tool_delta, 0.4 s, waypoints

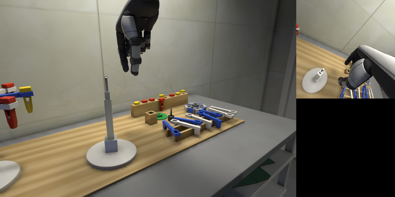R -55 65 551, -1 100 -3, -40 2 91, 37, tips 21 26 177, 22 107 178, 9 62 105, -14 57 94, -30 55 85. Base. Camera 329, 0 29 96, 100 2 0

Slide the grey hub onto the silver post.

R359562553500499449501t500500500i500500500m500500500r500500500l500500500 B500500500
